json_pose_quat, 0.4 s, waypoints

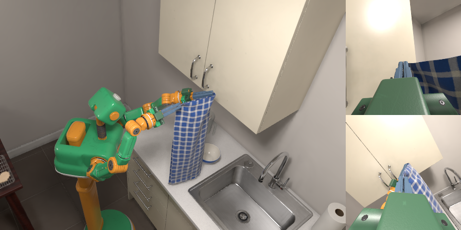R 429 -17 662, 72 70 5, 56 -52 -65, 3. L 569 105 661, 91 -9 41, -10 -100 0, 2. Camera 493 -1044 1597, -6 72 -69, 99 14 7
{"right": {"position": [0.429, -0.017, 0.662], "rotation": [0.489, -0.688, -0.023, -0.536], "gripper": 0.003}, "left": {"position": [0.569, 0.105, 0.661], "rotation": [0.040, 0.541, -0.027, 0.840], "gripper": 0.002}}

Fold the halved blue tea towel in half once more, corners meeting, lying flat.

{"right": {"position": [0.428, -0.016, 0.662], "gripper": 0.000}, "left": {"position": [0.568, 0.107, 0.660], "rotation": [0.040, 0.542, -0.026, 0.839], "gripper": 0.000}}
